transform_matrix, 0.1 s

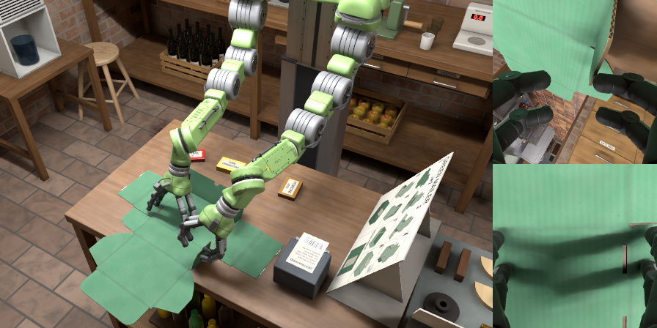R 713 -64 21, 38 -1 -93, -4 -100 0, 126, tips 18 -74 147, 18 74 147, -18 77 146, -18 -76 146. L 811 113 85, 52 -34 -78, -7 90 -44, 34, tips 18 22 128, 18 -28 130, -18 -28 130, -18 28 130. Base. Camera 1350 647 1071, -61 -41 -67, -55 83 -1
right matrix: 0.925 -0.043 0.377 0.713 -0.041 -0.999 -0.015 -0.064 0.377 -0.002 -0.926 0.021; gripper: 0.126; thumb: 0.018 -0.074 0.147; index: 0.018 0.074 0.147; middle: -0.018 0.077 0.146; ring: -0.018 -0.076 0.146
left matrix: -0.852 -0.068 0.518 0.811 -0.280 0.897 -0.342 0.113 -0.442 -0.437 -0.784 0.085; gripper: 0.034; thumb: 0.018 0.022 0.128; index: 0.018 -0.028 0.130; middle: -0.018 -0.028 0.130; ring: -0.018 0.028 0.130
base: 0.000 0.000 0.000

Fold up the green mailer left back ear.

right matrix: 0.927 -0.037 0.374 0.712 -0.036 -0.999 -0.010 -0.064 0.374 -0.004 -0.927 0.010; middle: -0.018 0.068 0.148; ring: -0.018 -0.073 0.147
left matrix: -0.852 0.065 0.519 0.807 -0.133 0.933 -0.335 0.076 -0.506 -0.355 -0.786 0.081; gripper: 0.037; thumb: 0.018 0.026 0.131; index: 0.018 -0.028 0.131; ring: -0.018 0.029 0.131
